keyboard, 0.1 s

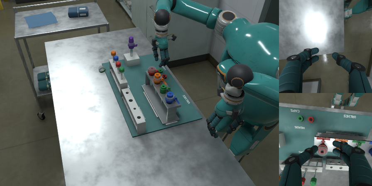R 101 753 1115, 0 100 -1, 46 -1 -89, 38, tips 0 -28 145, 12 26 147, -12 27 146. L 284 694 602, -1 100 -1, 99 1 14, 34, tips 0 26 145, 12 -25 147, -12 -25 146. Base. Camera 945, 0 65 76, 100 0 0

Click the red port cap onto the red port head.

R> d3 f8 w10 q2 L> x1
